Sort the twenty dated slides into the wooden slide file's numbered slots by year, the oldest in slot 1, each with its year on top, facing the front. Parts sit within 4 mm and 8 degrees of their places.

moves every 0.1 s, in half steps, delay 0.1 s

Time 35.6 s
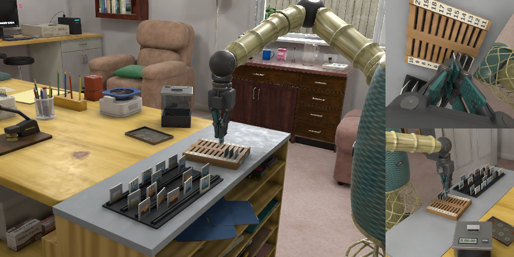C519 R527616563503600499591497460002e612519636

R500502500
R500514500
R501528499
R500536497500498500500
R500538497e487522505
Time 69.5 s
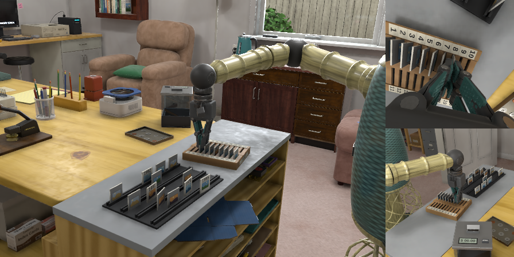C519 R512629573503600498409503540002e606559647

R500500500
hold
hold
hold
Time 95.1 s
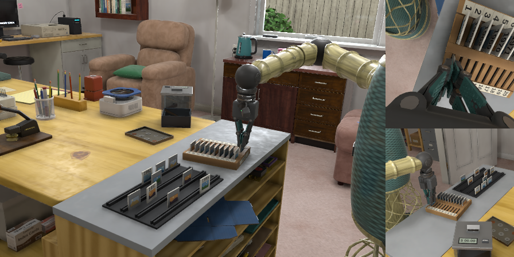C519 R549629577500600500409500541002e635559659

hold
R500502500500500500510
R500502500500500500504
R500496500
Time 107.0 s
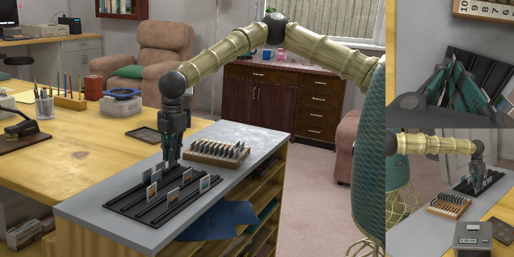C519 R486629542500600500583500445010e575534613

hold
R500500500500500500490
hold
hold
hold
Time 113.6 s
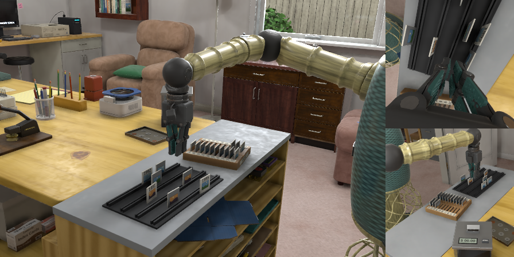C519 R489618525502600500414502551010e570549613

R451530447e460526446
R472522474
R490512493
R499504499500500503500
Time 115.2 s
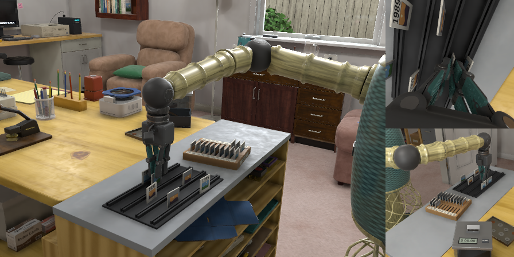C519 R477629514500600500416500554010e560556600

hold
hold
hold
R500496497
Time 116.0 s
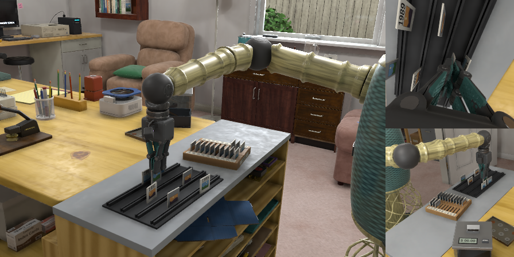C519 R477624514500600500416500554002e560555600

R503432503500504500500
R512452514500520500500
R528474532500542500500
R544492553500564500500
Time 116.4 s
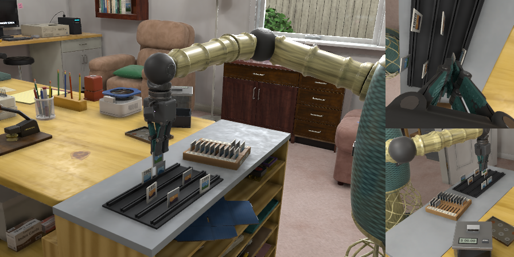C519 R479612516500600500422500562002e562547601

R557498568500586497500e553484569
R566500576500598497500
R567500580500604497500
R570498583500606497500
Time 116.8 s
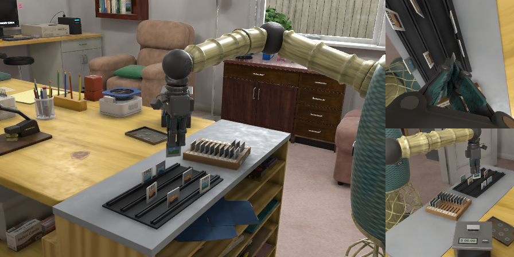C519 R492612530500600500476500597002e573542614

R570498583500606497500e577472567
R570500583501606496500e578474563
R571500585501610496500e584472560
R573498586503612497500e588474559
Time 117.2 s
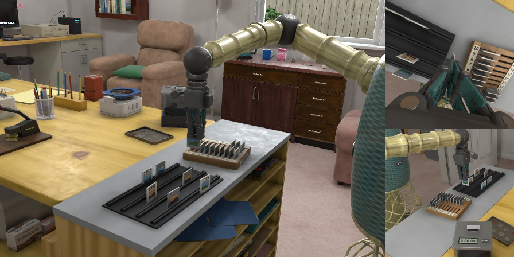C519 R507612548501600499553500585002e590536629

R573498586503612497500
R573500586501610496500
R571502585501608496500
R566506579503602497500e589486540
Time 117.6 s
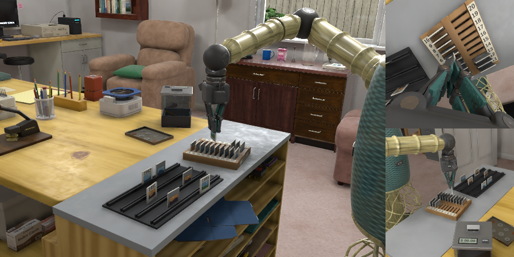C519 R523612566502600498598498519002e610530641

R554516565503586497500e570496531
R539522546503562497500e550500523
R520518525503534497500
R507510510501514499500
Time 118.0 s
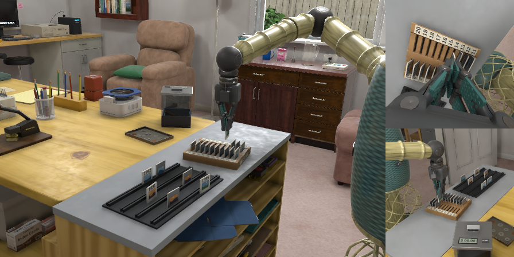C519 R534615579503600499592497462002e627528648

R501506501
hold
hold
hold
R498512496
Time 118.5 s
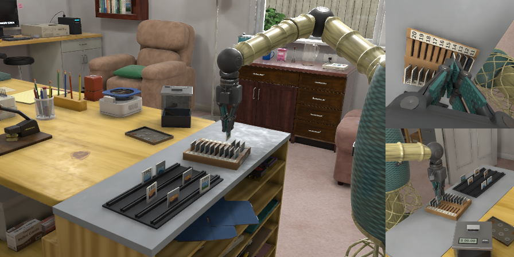C519 R535616580503600499592497460002e627529648

R498528493
R500538494
R501538496
R501534499
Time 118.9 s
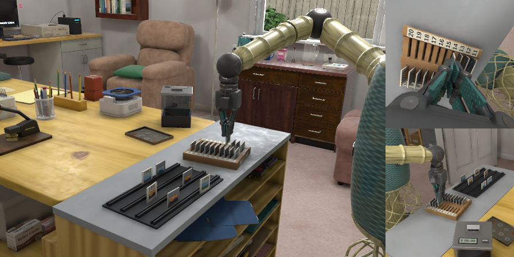C519 R534621579503600499592497460002e625530648

R501530499
R500524500
R500516500
R500508500
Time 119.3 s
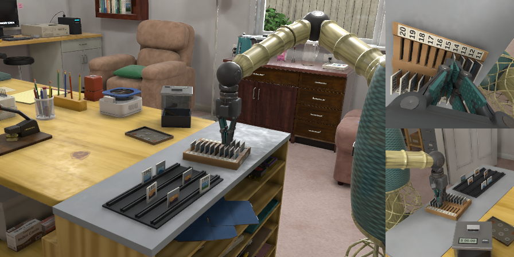C519 R535628579503600499592497460002e624533649

hold
hold
R500500500
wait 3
R499500499500500500510
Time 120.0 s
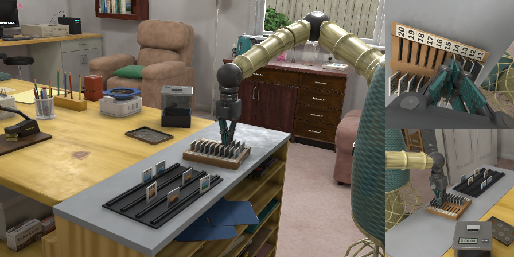C519 R535629579503600499592497460002e624533649

R499500499500500500504
R500498500
R500490500
R500476497
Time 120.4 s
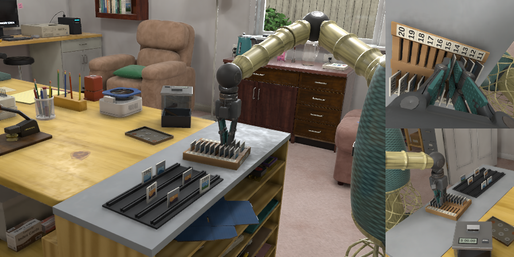C519 R535629579503600499592497460010e624533649

R498454496500498500500
R495446487500490500500
R486458468500474500500
R473478441500450500500
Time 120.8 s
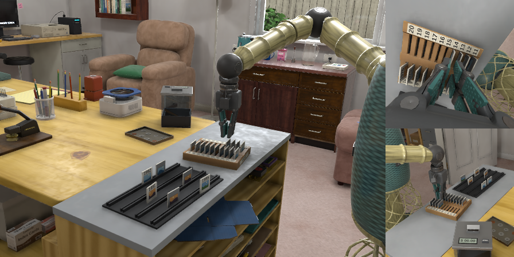C519 R534619577503600499594497465010e625529648

R460494412499424501500e423508465
R451498389497404503500e403518454
R446500380497394503500e394520443
R443500374499388501500e391520435
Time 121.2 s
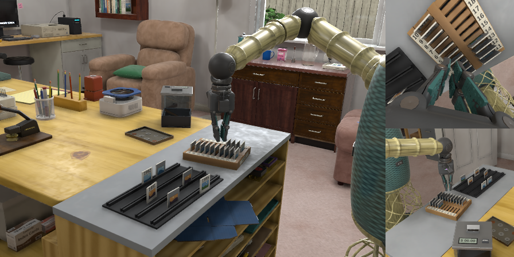C519 R525617557502600499597498524010e610529640

R443502374499388501500e394524429
R443502377497390503500e401528425
R443500374497388503500e405530420
R443500374497388503500e407530412
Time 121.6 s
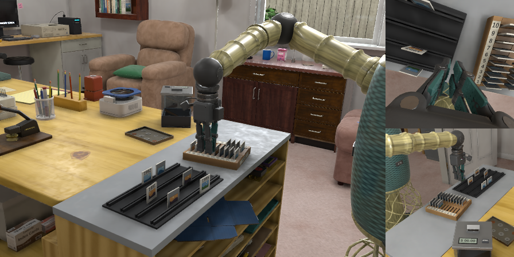C519 R512618530502600500547499588010e586534625

R443500374499388501500e413532409
R445502375499390501500
R445506378497392503500
R449514391497402503500
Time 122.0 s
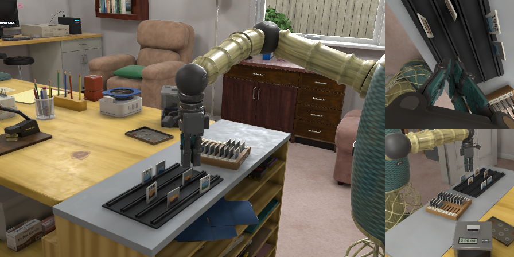C519 R499618503502600500466500594010e566541604

R460526415500422503500
R472530440500446503500
R484524468500470503500
R493514487499488501500
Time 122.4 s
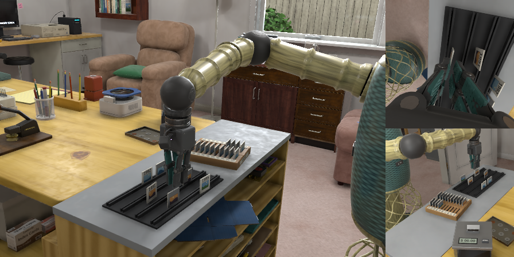C519 R491623486501600501423500564010e555548587

hold
R500500500499500501500
hold
hold
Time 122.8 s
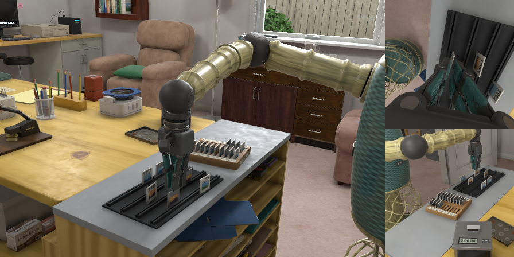C519 R491624485500600500421500562010e554550586

R499510501500498500500
R499520501
R500526500
R500522500
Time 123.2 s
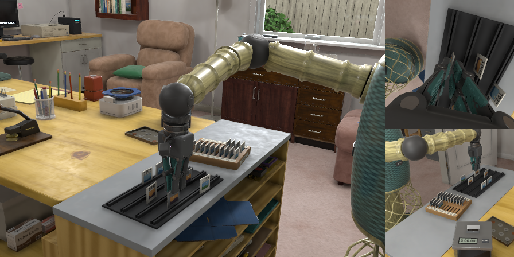C519 R491627485500600500421500561010e554551586

R500514500
R500504500
hold
hold
R500500500500500500490
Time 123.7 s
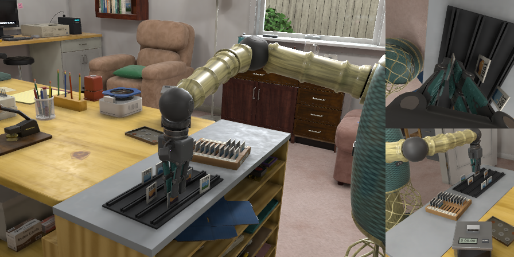C519 R491629485500600500421500561010e554552586

hold
hold
hold
hold
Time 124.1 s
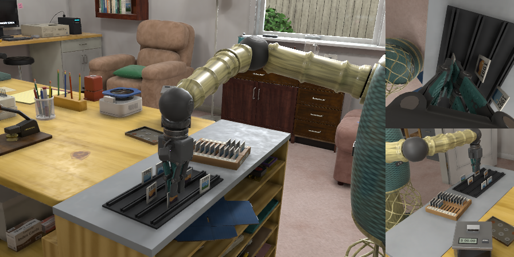C519 R491629485500600500421500561002e554552586

hold
R501494499
R500486500
R500468500
R500442500e506480503
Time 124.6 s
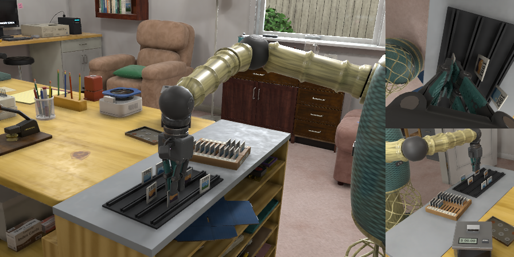C519 R491627485500600500421500561002e554551586

R502428504500504500500e510470507
R504432510500508500500
R515450536500530500500
R530474573500562500500
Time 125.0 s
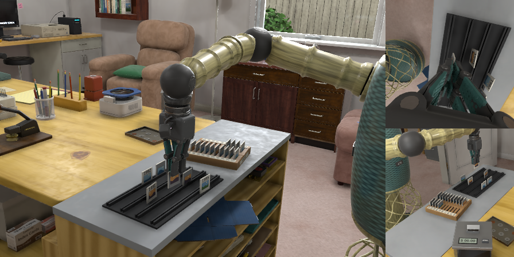C519 R492613487500600500424500565002e556545587

R542492604499590499500
R547496622500604497500
R550500627500610497500e577472601
R553500627500612497500e584472597
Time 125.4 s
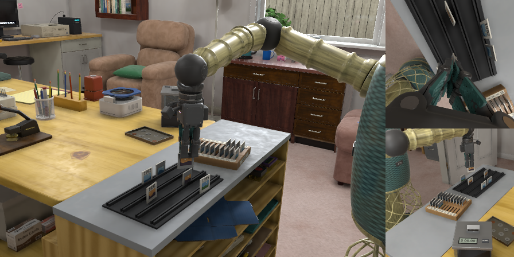C519 R501611510500600500482500598002e568538604

R553500630500614497500e590472591
R551498629501612496500e593470583
R551500626501610496500e595474577
R550500627503612497500e599476573
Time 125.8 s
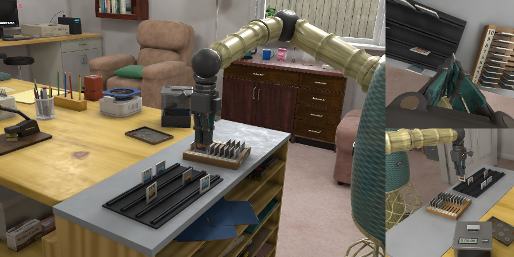C519 R512611537501600499561500579002e587532624

R551500632503614497500e604478568
R551502629503610497500e603480560
R548510620503606497500e597488551
R545518615503602497500e590494544
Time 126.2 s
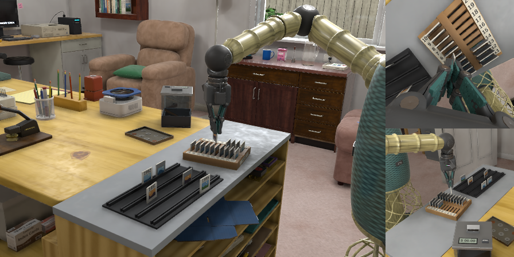C519 R524612565501600499600499508002e610527639

R536522587503578497500e564500531
R518516548503544497500e533504518
R505510518503518497500e509502505
hold
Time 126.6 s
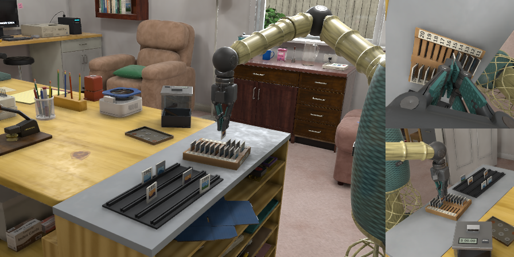C519 R530616581503600499592497460002e625527647

R500500500500500500500
hold
hold
R500514497
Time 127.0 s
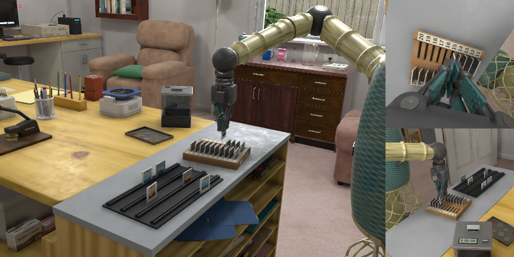C519 R531616581503600499591497460002e625527647

R501528496
R500536497
R500538497
R501536499
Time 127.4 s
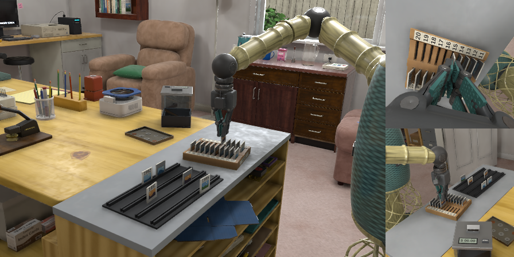C519 R531622581503600499591497460002e624529647

R501530499
R501524499
R501518499
R500508500
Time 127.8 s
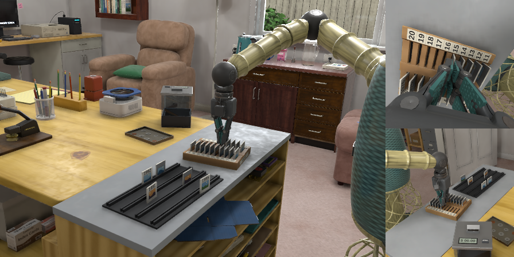C519 R531629581503600499591497460002e622532647

hold
hold
R499502499500500500510
R499502499500500500504
R499496499
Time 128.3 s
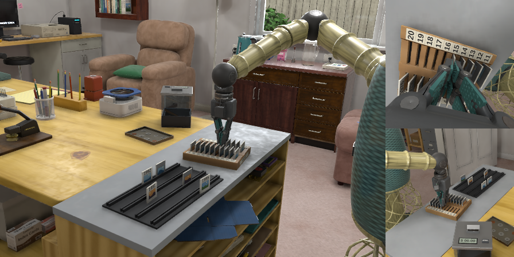C519 R531629581503600499592497460002e622532647

R500486500
R500468497
R498450496e511486500
R487446488500502500500e500482492
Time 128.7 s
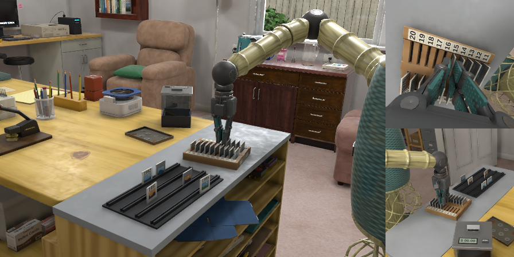C519 R531626580503600499592497460010e622531647

R471462472e471482478
R448480448500504500500e440482462
R425494423501508501500e409486444
R411500407501510501500e394490432
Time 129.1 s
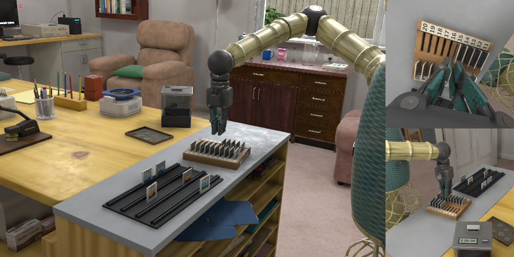C519 R524617574503600498591497458010e617527643

R404498403501508501500e391496423
R403500402500508503500
R403502399500510503500
R403502402502510504500
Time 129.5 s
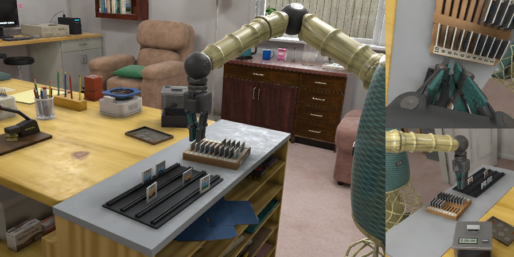C519 R502617552502600499587498451010e588526622

R404506403502508504500
R414516413500508503500e422524417
R429528430500508503500
R452530455
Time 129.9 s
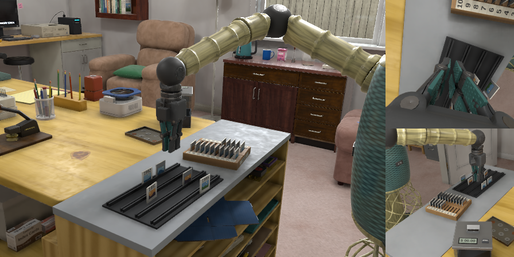C519 R484619534501600500584499446010e573528607

R477520478
R493512493
hold
hold
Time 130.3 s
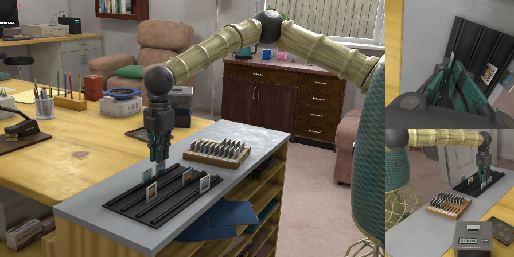C519 R477624527501600500583499445010e567532600

hold
R499510501499502501500
R499520501
R500526503
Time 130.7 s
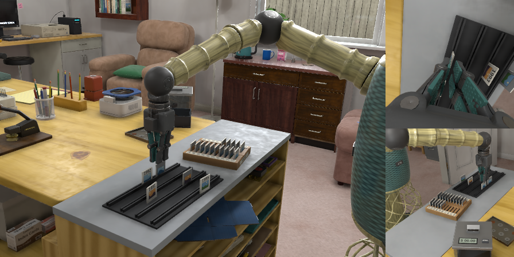C519 R477625528500600500583500444010e567532600

R500522500
R500512500
R500504500
hold
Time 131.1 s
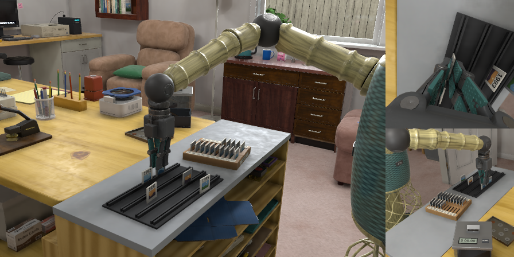C519 R477629528500600499583500444010e566534600

hold
R500500500501500501490
hold
R501498499500500500500
hold
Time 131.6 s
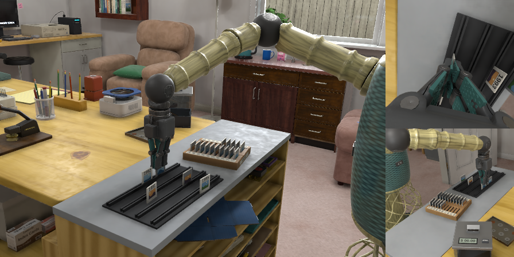C519 R477629528499600500583501444002e566534600

R500494500
R500488500
R500468500
R500440500
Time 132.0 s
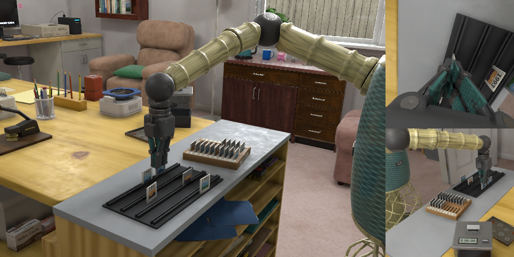C519 R477628528499600500583500444002e567533600

R501426501500496500500
R504432504501490499500
R516452518501470499500
R533476537499438499500e532508553
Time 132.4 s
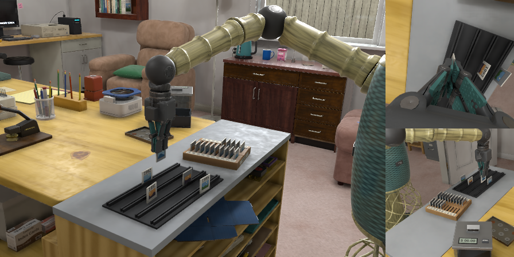C519 R478614528499600500585501447002e570527600

R548494554499412499500e541526575
R554500562499400499500e547528578
R554500562500396500500e550528575
R554498562500396500500e551528571
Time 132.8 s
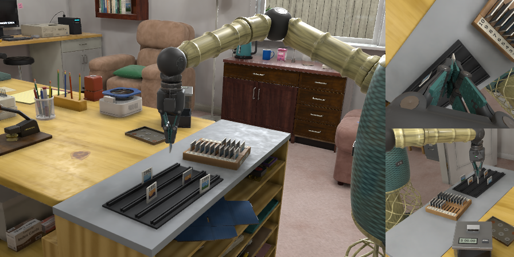C519 R487611539500600499600500504002e578530614

R554500562500398497500e551530568
R552500561500400497500
R551500560499400499500
R554500559499400499500
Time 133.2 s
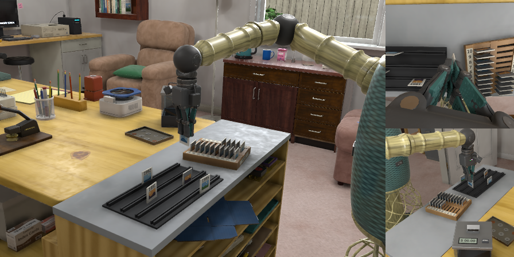C519 R499611552500600499570500572002e590536629

R551500560499402499500
R550500558499400499500e558532552
R550500558499402499500
R551502560497404500500
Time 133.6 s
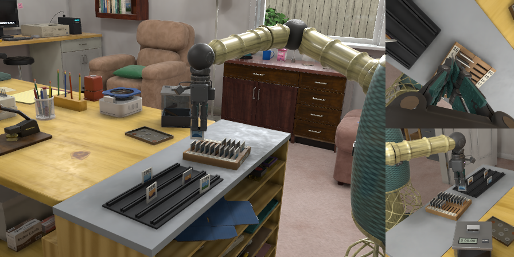C519 R510611565501600498503501600002e603542641

R551502557497402500500
R549506555499404499500e562526539
R547514555499406499500e559534537
R542522551499414499500
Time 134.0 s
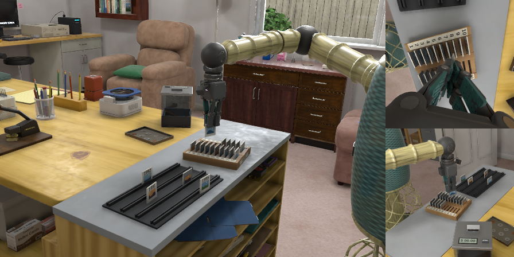C519 R521612578502600498436503576002e617547650

R529520533500442500500
R514512514500474500500
R503506503500490500500
hold
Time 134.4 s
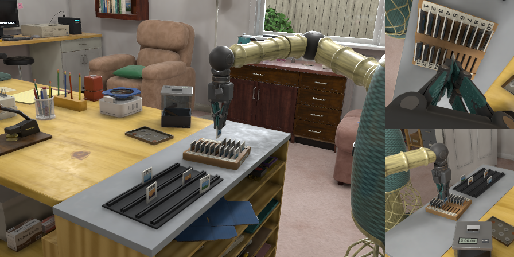C519 R528616586503600498409503542002e625552655

R500500500
hold
R499502499
R499514499
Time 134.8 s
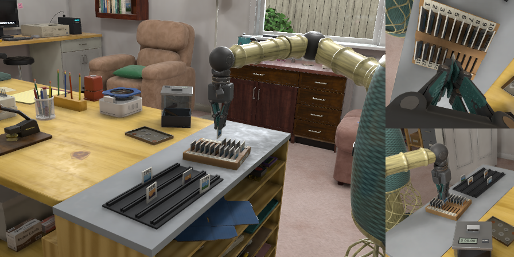C519 R528616586503600498409503540002e625553655

R500528500
R501538499
R501538499
R501534499
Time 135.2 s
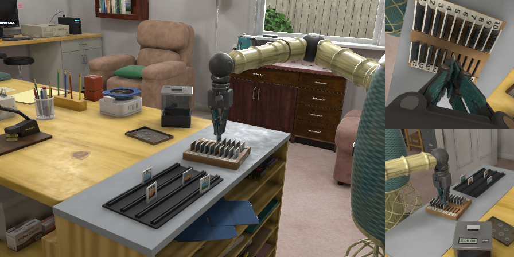C519 R528624586503600498409503540002e625555655

R501530499
R501524499e500516503
R501516499e499514501
R500506500
